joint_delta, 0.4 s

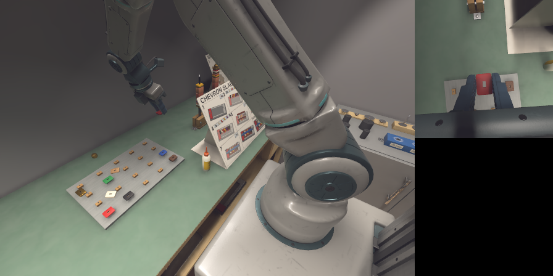R joints -24 38 -32 100 -8 46 -87, 582 -87 212, 0 -41 -91, -100 -1 0, 22. Torso joints 586. Base. Camera 82 300 562, 46 -63 -62, -80 -60 1

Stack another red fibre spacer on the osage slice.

R617479510452492521398490
